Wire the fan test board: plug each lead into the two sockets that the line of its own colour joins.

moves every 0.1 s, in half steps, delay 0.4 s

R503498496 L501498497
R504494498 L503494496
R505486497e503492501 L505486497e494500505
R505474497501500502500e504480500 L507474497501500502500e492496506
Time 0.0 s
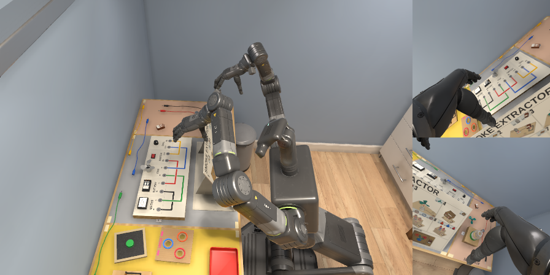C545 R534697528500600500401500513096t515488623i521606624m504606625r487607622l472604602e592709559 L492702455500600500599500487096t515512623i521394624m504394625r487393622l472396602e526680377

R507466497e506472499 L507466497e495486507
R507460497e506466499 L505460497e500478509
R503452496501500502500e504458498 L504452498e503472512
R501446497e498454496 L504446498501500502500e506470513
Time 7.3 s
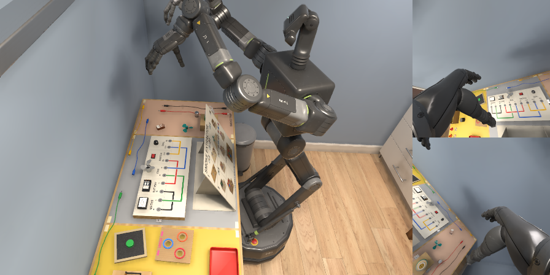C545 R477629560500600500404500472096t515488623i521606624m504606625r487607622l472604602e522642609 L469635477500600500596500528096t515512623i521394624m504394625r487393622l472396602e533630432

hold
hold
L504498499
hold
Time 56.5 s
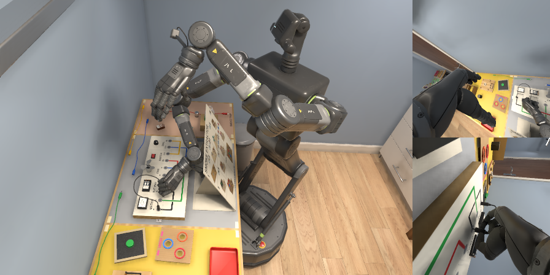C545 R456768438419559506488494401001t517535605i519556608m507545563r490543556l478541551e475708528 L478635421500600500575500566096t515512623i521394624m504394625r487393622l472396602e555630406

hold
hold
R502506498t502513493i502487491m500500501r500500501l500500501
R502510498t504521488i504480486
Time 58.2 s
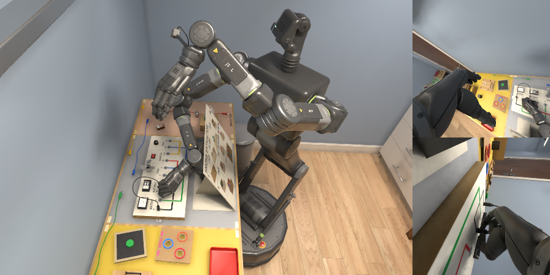C545 R456770438419558504489491401000t514536604i519556607m507545563r490543556l478541551e476710528 L479635421500600500575500566096t515512623i521394624m504394625r487393622l472396602e555630406

R503522505503500496500
hold
hold
hold
hold
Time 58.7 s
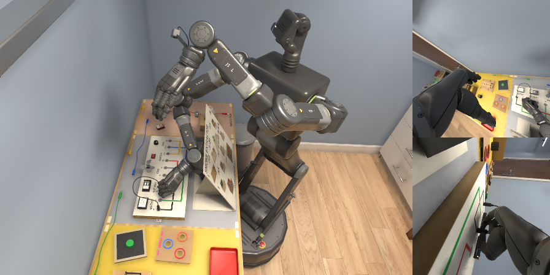C545 R456770438419559503489491401000t513536604i519556607m507545563r490543556l478541551e476710528 L479635421500600500575500566096t515512623i521394624m504394625r487393622l472396602e555630406

R502496500t506519489i504481487m500500501r499500501l501500501
R504492503t505510496i502491494m500499505r500500503l501499503
Rt504498500i500503499m500499506r500498508l501498507
R506494503t503493502i499508500m500498508r500498505l500498505
R512480502500500498500t502492503i498508500m500500507r500499503
R517466496501498496500t501494502i498507501r500500503l500500502
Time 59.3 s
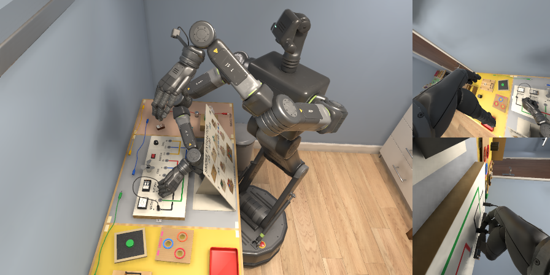C545 R456770438420560504489492401000t515536605i519556607m507544563r490543556l478541551e476709529 L478635421500600500575500566096t515512623i521394624m504394625r487393622l472396602e555630406

R508452489501496490500t500499500i499502501m500501503r500500502
R492446487500494484500r500500502
R469444502501492476500i500498500r500500502l501500502
R454444524502490470500e467428550
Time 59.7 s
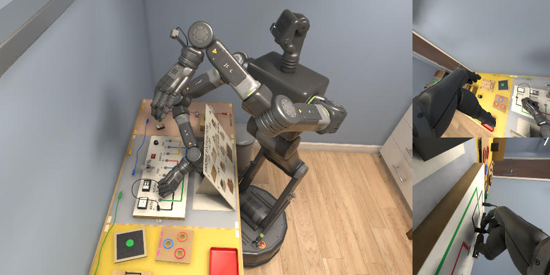C545 R457767438421561504489492401009t517529607i518564607m507543572r490541562l478539557e475708529 L478635421500600500575500566096t515512623i521394624m504394625r487393622l472396602e555630406

R462434551503490468500e469416574
R484426570503490468500e481416590
R497416578503490468500e492416598
R503410579503490468500e503416593
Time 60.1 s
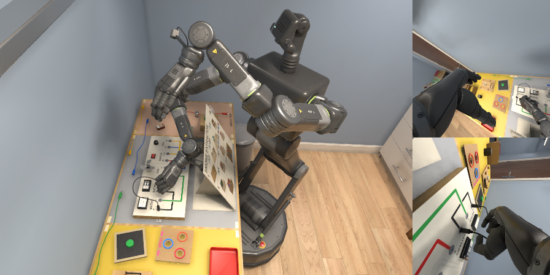C545 R454757437430571501493495400010t518529607i517565608m507543574r490541565l479539559e469697536 L478635420500600500575500566096t515512623i521394624m504394625r487393622l472396602e555630406

R506406574505492468500e510420584
R505402565504492470500
R502400557506492471500
R499398550506492473500
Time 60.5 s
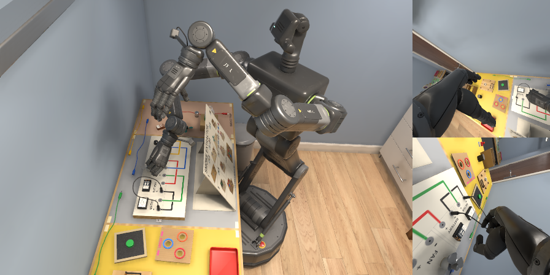C545 R450742452448585497500497400010t518529607i518564608m507543574r490541566l479539560e467679555 L478635421500600500575500566096t515512623i521394624m504394625r487393622l472396602e555630406

R500404542505492477500
R499412534505494480500
R498426526505496482500
R497442518504498484500
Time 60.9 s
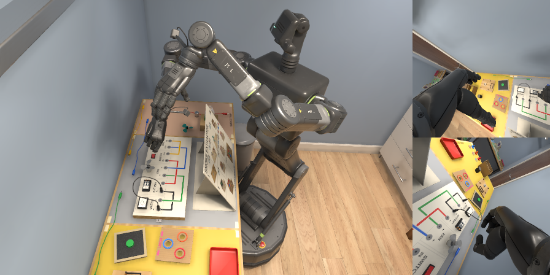C545 R451722466468595498505499400010t518529607i518564608m507543574r490541566l479539560e471667569 L478635421500600500575500566096t515512623i521394624m504394625r487393622l472396602e555630406

R501466510503498492500
hold
hold
hold
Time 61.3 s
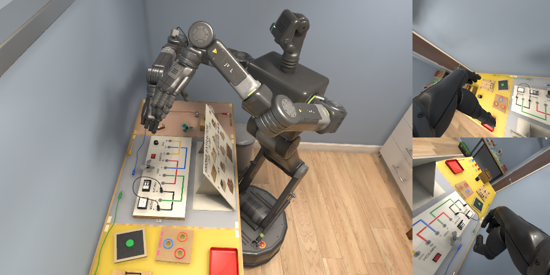C545 R451704473481598499509501400010t518529607i518564608m507543574r490541566l479539560e472663572 L478635421500600500575500566096t515512623i521394624m504394625r487393622l472396602e555630406

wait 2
B500501496
B501504488
B502506479
B503509471
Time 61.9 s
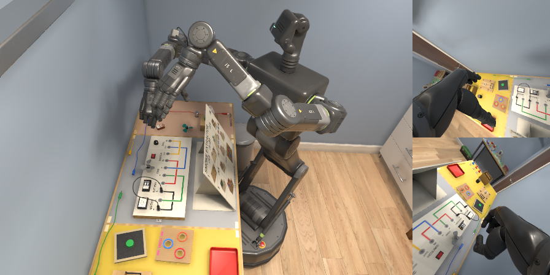C545 R451702473483599500510501401010t518529607i518564608m507543574r490541566l479539560e472663572 L478635421500600500575500566096t515512623i521394624m504394625r487393622l472396602e555630406

B503511463
R502496498 B504513456
B504515448
B505518442
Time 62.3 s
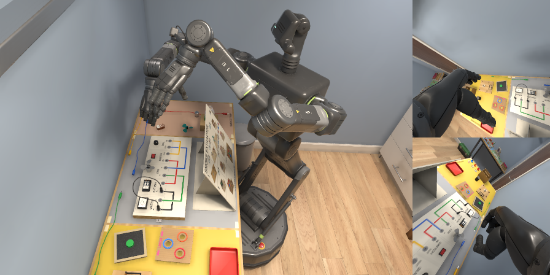C545 R451702479483599501504501400010t518529607i518564608m507543574r490541566l479539560e478663575 L475635425500600500579500561096t515512623i521394624m504394625r487393622l472396602e552630405

B506519436
B507520432
B507522427
B507523424
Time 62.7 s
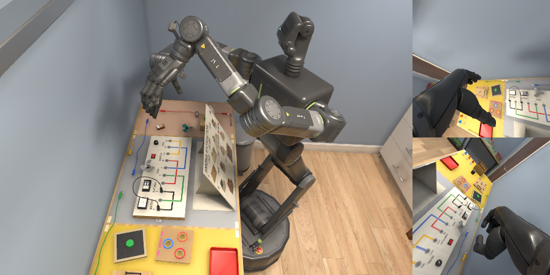C545 R453702493484599503489501401010t518529607i518564608m507543574r490541566l479539560e495663584 L469635436500600500588500548096t515512623i521394624m504394625r487393622l472396602e541630405

B507523421
B508523420
B508524418
B508524419
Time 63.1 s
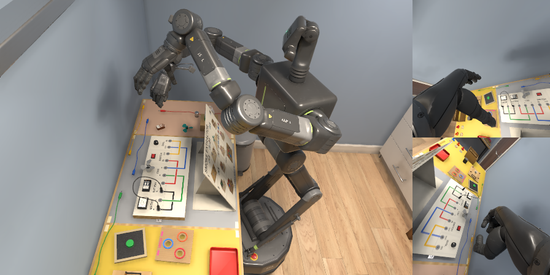C545 R460702512485599507467501406010t518529607i518564608m507543574r490541566l479539560e521663592 L463635453500600500596500528096t515512623i521394624m504394625r487393622l472396602e527630407

B508524420
B507523423
B507522426
B507521428
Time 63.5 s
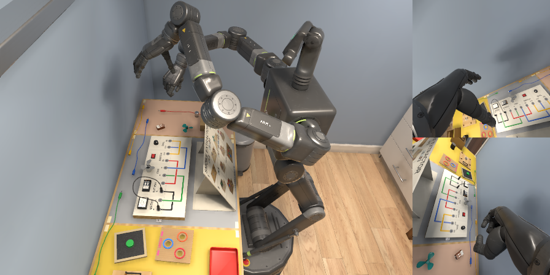C545 R473702532487599510445501417010t518529607i518564608m507543574r490541566l479539560e552663594 L461635473500600500600500503096t515512623i521394624m504394625r487393622l472396602e511630413

B506519434
B505518439
B505516446
B505515451
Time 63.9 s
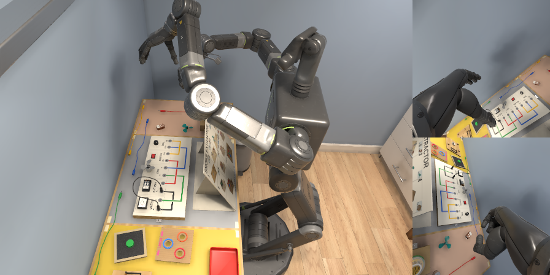C545 R489702546490599513427501432010t518529607i518564608m507543574r490541566l479539560e579663588 L464635492500600500598500480096t515512623i521394624m504394625r487393622l472396602e499630422

B504512459
B502510467
B502508475
B501505483
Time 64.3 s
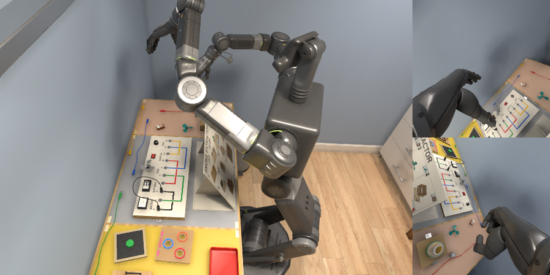C545 R502702554492599515416501445010t518529607i518564608m507543574r490541566l479539560e599663580 L468635505500600500593500463096t515512623i521394624m504394625r487393622l472396602e491630430

B501502492
hold
hold
hold
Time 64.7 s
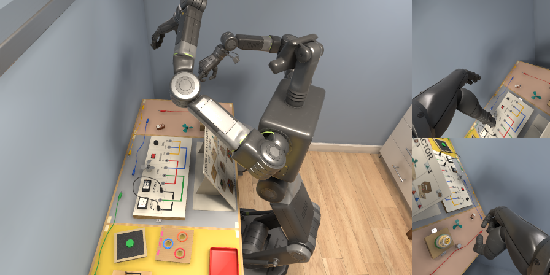C545 R509702557493599515412501452010t518529607i518564608m507543574r490541566l479539560e608663575 L471635511500600500590500456096t515512623i521394624m504394625r487393622l472396602e488630435

hold
hold
E509499
E532496
